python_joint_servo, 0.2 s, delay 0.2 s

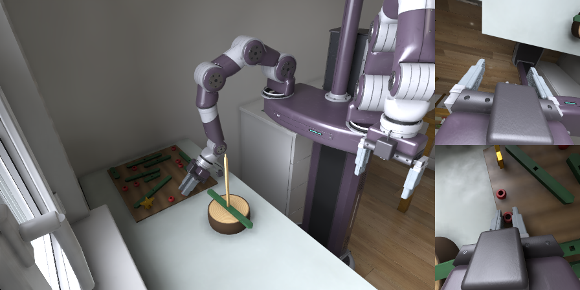R joints 8 60 40 88 0 -54 0, 496 -252 809, 70 -10 -70, -14 -99 1, 23. L joints 36 0 14 126 0 40 -35, 282 347 1120, 0 0 -100, 0 -100 0, 94. Torso joints 800. Base. Camera 842 544 1529, -47 -71 -52, -81 58 -6
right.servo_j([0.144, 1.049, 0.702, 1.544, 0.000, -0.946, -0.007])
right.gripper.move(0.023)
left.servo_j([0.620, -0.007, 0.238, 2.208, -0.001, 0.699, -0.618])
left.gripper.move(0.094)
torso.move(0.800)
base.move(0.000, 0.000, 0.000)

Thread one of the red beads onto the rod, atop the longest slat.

right.servo_j([0.126, 0.941, 0.716, 1.636, 0.001, -0.944, -0.007])
right.gripper.move(0.014)
left.servo_j([0.621, -0.008, 0.239, 2.208, -0.001, 0.699, -0.620])
